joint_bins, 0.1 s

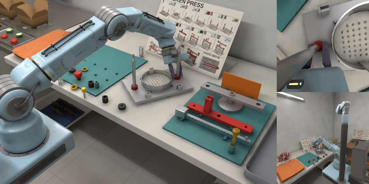R joints 13 66 9 55 -69 94 -80, 679 -203 885, -29 -50 -82, -86 50 0, 25. Torso joints 534. Base. Camera -251 -755 1580, 63 51 -59, 62 -78 -2

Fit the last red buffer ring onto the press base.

128 128 128 128 128 128 128 142 128 128 128 128
